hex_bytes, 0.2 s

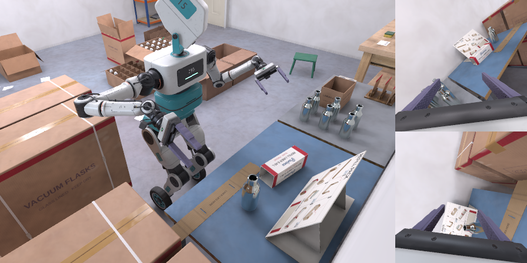R -32 659 706, 65 34 -69, -31 94 16, 100. L 451 769 1412, 30 21 -93, -87 46 -18, 128. Base. Camera 968, -1 61 79, 100 2 0

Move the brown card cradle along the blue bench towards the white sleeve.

7D392987466A826CB83807AE8A28ED89D77B9434C5800800800
